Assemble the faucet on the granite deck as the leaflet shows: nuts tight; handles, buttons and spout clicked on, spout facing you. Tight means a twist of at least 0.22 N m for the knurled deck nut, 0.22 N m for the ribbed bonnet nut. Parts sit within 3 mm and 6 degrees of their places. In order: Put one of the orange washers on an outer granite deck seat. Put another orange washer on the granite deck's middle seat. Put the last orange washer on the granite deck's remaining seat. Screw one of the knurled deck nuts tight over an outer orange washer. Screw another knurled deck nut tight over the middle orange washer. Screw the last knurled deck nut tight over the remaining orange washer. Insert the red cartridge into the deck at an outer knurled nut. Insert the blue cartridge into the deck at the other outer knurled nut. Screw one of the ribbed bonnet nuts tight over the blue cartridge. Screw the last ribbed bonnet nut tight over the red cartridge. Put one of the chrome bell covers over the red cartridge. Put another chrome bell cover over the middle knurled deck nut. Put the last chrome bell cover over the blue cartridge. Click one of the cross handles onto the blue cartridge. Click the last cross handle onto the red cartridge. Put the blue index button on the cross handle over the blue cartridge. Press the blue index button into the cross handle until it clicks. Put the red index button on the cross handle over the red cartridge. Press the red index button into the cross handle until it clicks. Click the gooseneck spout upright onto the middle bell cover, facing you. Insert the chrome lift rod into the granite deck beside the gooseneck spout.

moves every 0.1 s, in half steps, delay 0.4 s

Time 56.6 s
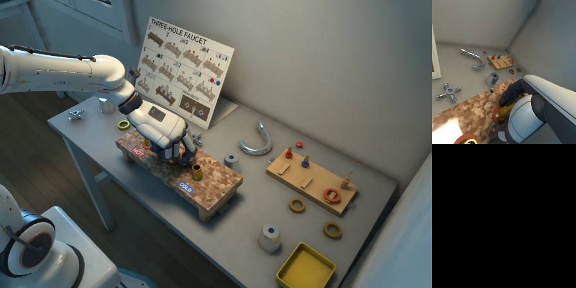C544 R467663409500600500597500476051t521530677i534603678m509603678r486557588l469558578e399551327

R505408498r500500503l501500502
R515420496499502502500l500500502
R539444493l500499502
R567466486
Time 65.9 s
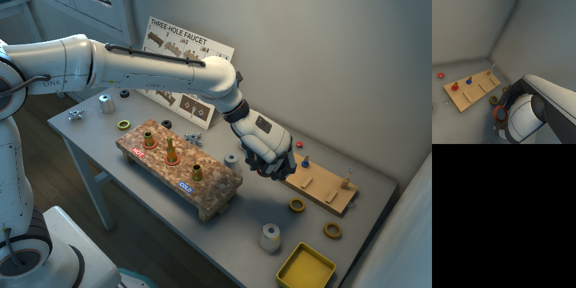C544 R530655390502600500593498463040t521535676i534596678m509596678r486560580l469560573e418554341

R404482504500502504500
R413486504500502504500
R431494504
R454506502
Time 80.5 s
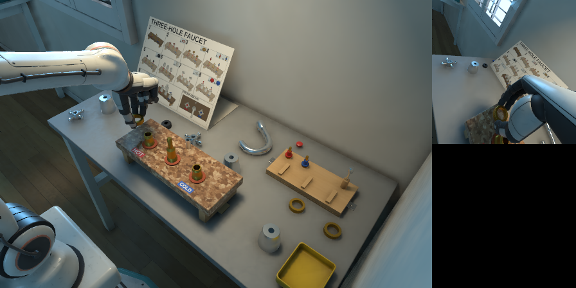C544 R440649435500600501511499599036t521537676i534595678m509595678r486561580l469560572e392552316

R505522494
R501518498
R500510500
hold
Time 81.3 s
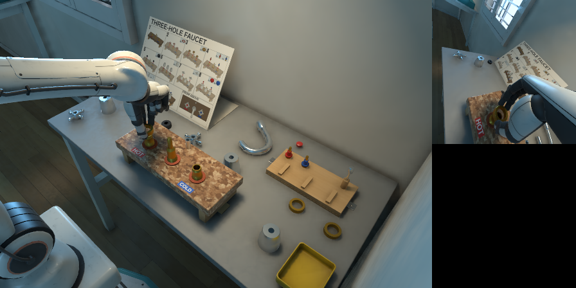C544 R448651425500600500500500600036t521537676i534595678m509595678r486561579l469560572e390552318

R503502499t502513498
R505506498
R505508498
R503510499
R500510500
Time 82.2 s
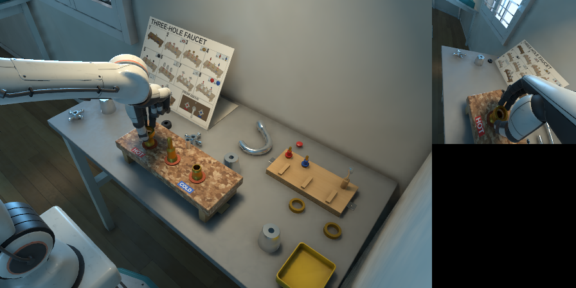C544 R448653425500600500500500600036t521537677i534595678m509595678r486561579l469560572e391552319

R500510500
R500510500
R501510498
R501510498
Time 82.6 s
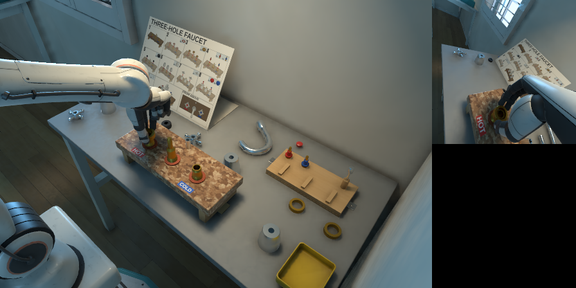C544 R448655425500600500500500600036t521537677i534595678m509595678r486561579l469560572e392552319

R501510498
R500508500
R500504500
R500504500
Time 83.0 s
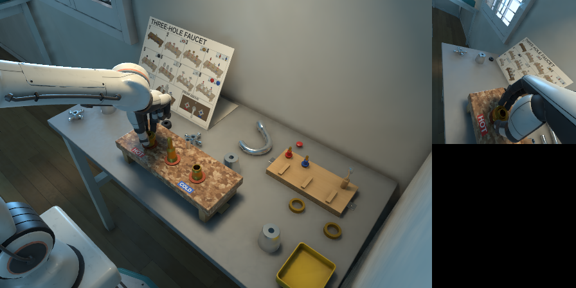C544 R448658425500600500500500600036t521537677i534595678m509595678r486561579l469560572e392552320

R501506498
R501506498
R499504497
R498504499
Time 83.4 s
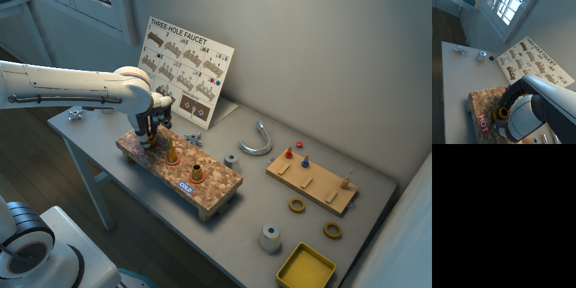C544 R448660425500600500500500600036t521537677i534595678m509595678r486561579l469560572e393552321

R498504499500498500500
hold
hold
R500498500500500500500
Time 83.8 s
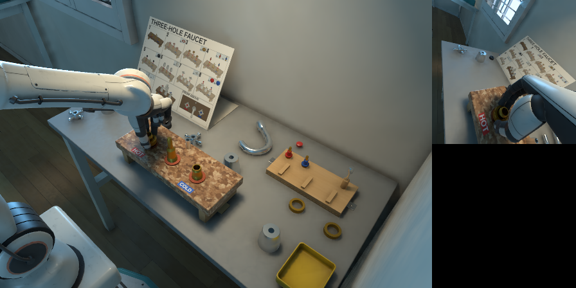C544 R448661425500600500500500600036t521538677i534595678m509595678r486561579l469560572e393552321

hold
hold
hold
Rt500512497i500494499
Rt500505499i500498500m500497499
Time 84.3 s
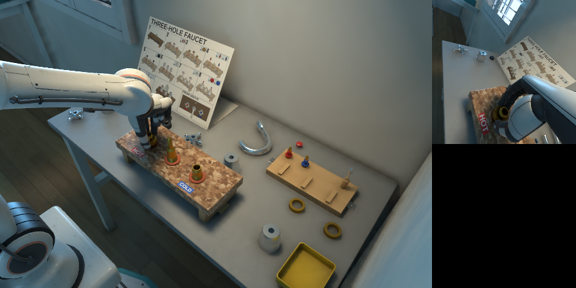C544 R448661425500600500499500600036t521537677i534595678m509595678r486561579l469560572e393552321

Rt500499500i500501500m500501500
hold
R501500498t500499500i500502500m500502500
Rt500498500i500502500m500502500
Rt500496500i500504500m500504500
Rt500495500i500505500m500505500r500500504l501497504
Rr500498505l500498504
Rr500497510l501498507
Rm500501500r500499506
R498502499r500500505
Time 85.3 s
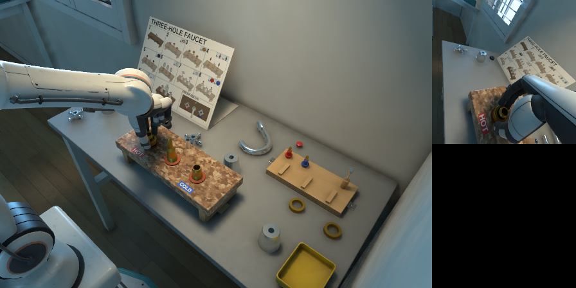C544 R448661425500600500499500600043t521533677i534598678m509598678r486561579l469560572e393552321

R496508498r500500503l500500502
R481508497t500501500l500500502
R459502498r500499502l500500502
R462498490r500499502l501500502
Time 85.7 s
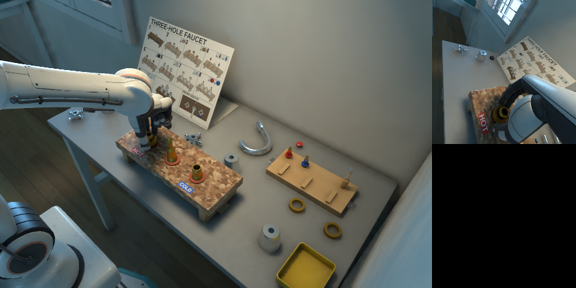C544 R448661425500600500499500600051t521530677i534602678m509602678r486558589l469557580e393552321

R482498478
R510498480l501499501
R531500491l500499501
R543500499m499496499
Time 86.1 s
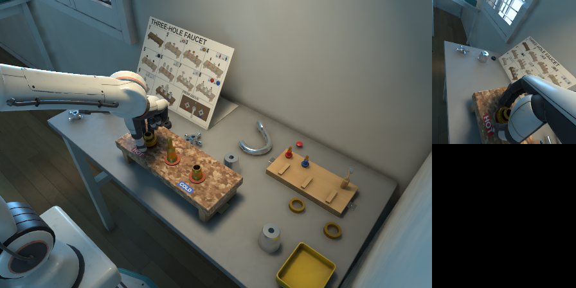C544 R444662425500600500499500600050t521531677i534602678m509602678r486558592l469556582e392552319

R544500497m499493499
R542500496m499492499
R542500496i499497500m499493499
R530500517i498494499
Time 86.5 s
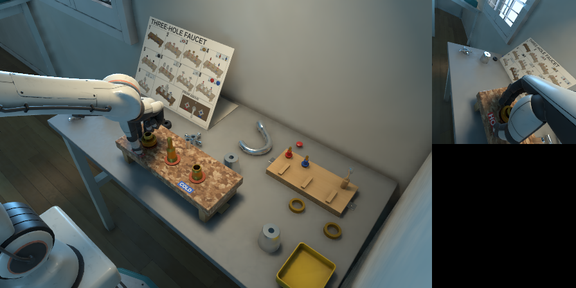C544 R443662422501600500499500600052t521531677i534602678m510607679r486557594l470556584e390552318

R508502544i498492499m500501500
R481500540
R462498510i500500501m501502500
R451498496i500501500
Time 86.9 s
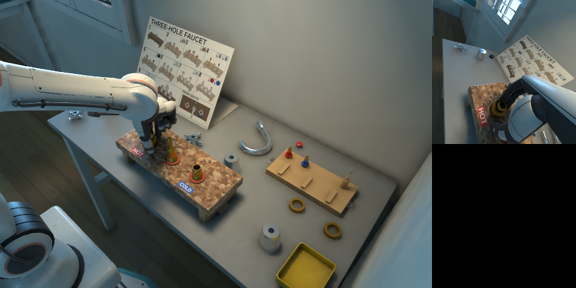C544 R453662423500600500499500600052t521531677i535608679m509601678r486557594l470555584e394552323

R449498504t505504499m500501500
R461498490t506506499i500501500
R478498458t504507499
R502498454t501503500
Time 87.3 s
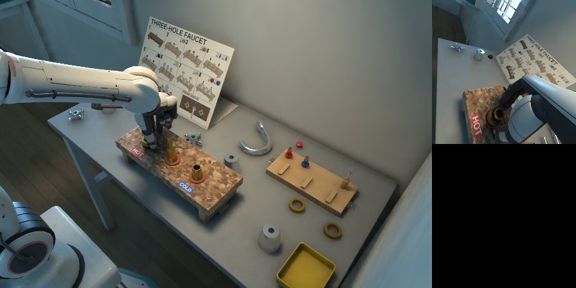C544 R450662428500600499499501600053t517527677i533601678m509602678r486557594l470555584e397551325

R526498479t499500500
R540502495t498499500m500496499
R544502497m500492498
R542500496m499492498
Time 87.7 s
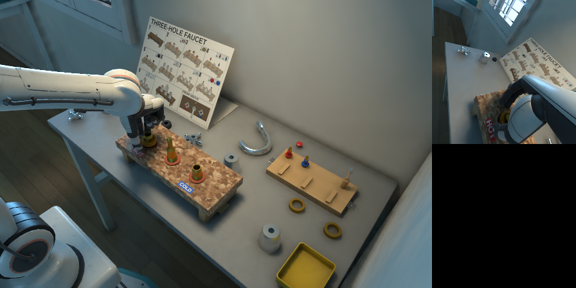C544 R442662425501600500499500600050t523531676i533602678m509603678r486557594l470555584e391552318

R545500495t500499500i500496499m499493498
R530500517i499493499m500497500
R505502545i499492499m500501501
R481500540m500503501
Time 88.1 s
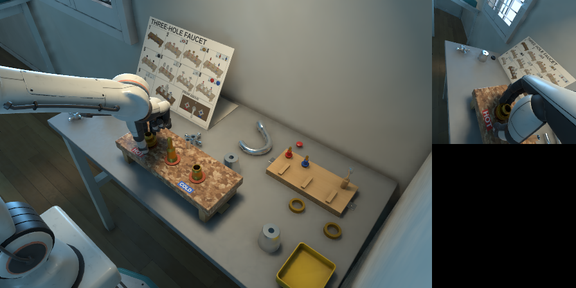C544 R448662423500600500499500600053t521531676i534606679m509606679r486557594l470555584e392552320

R463498511i500501500
R453498497
R449498504t504504500
R459498489t505507500
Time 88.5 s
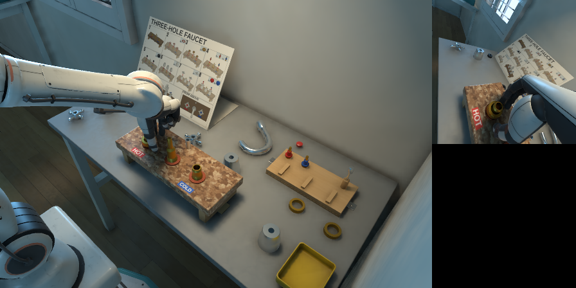C544 R454662427500600500499500600049t521530676i533601678m509600678r486557594l470555584e397551326

R476498457t503508500
R502500454t501503500
R526500479t499499500
R540500495
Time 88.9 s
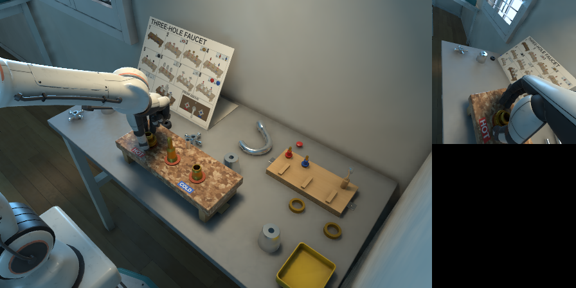C544 R445662429500600499499501600056t520525677i533602678m509602678r486557594l470555584e395552322

R546500498m500492498
R544500497m500491498
R542502496m500493498
R528500516i499493499
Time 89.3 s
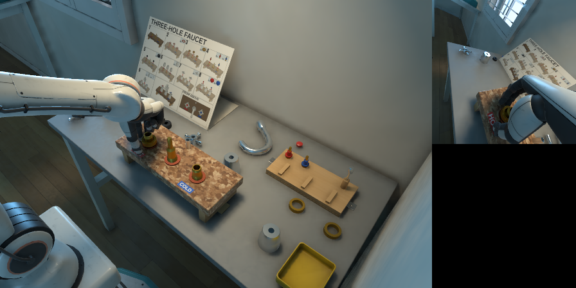C544 R444662422500600501499499600052t522532677i533602678m509609679r486557594l470555584e390552317

R507500546i499492499m500501500
R482500540m500503501
R464500509i500501500
R451498496
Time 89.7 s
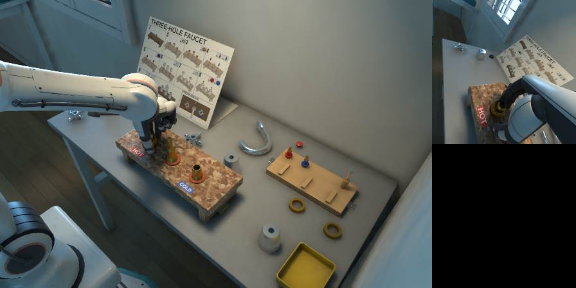C544 R453662422500600500499500600052t522531677i534608679m509600677r486557594l470555584e394552323

R446498505
R459500489t505506499
R476500457t504508499
R502498454t501503500
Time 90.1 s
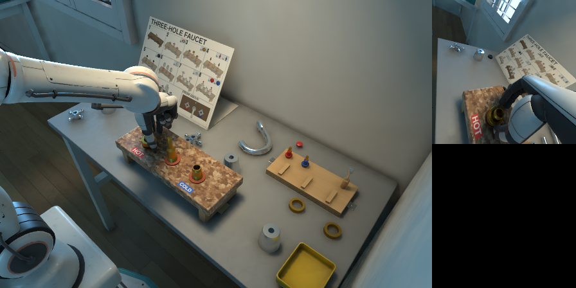C544 R451662428500600499499501600052t518527677i533601678m509602678r486557594l470555584e397551325

R528498480t499500500
R542500496t499498500
R546502498m499493498
R542500496m499492498
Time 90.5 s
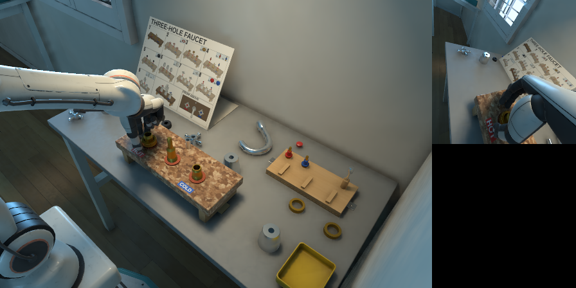C544 R442662424501600500499500600050t522531676i533602678m509602678r486557594l470555584e391552318

R543500494m499493498
R530500517i499493500m500498500
R507502546i499491500m500501501
R481500540i500496500m500502501
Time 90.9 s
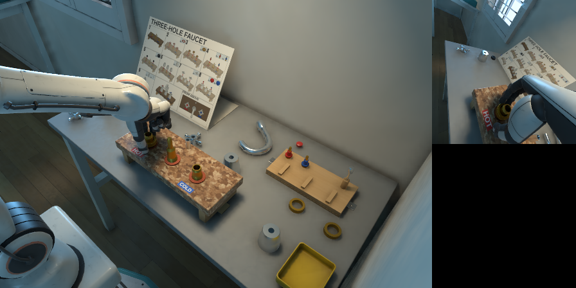C544 R448662423500600500499500600054t522531676i534606678m509606678r486557594l470555584e392552321

R463498508i500501500
R451498496m500501500
R448498506t504504500
R461498490t504506500
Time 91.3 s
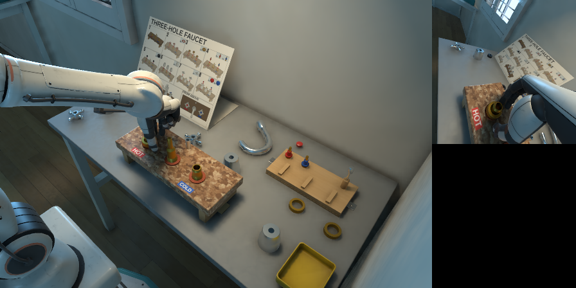C544 R454662427500600500499500600049t522530676i533601678m509601677r486557594l470555584e397551326

R479498456t503508500
R502500454t501503500
R524500478t499500500
R540502495t499498500
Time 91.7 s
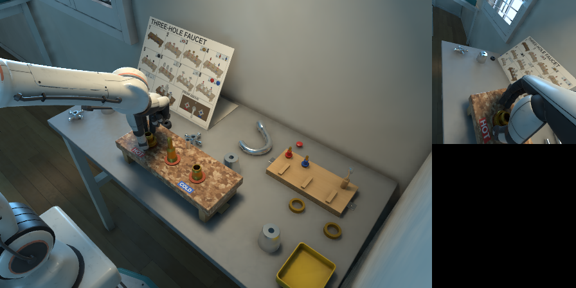C544 R445662429500600499499501600055t520525677i534602678m509602678r486557594l470555584e395552322

R544502497m500493499
R542500496m500492498
R545500495m500493498
R530500517i499494499m500497499
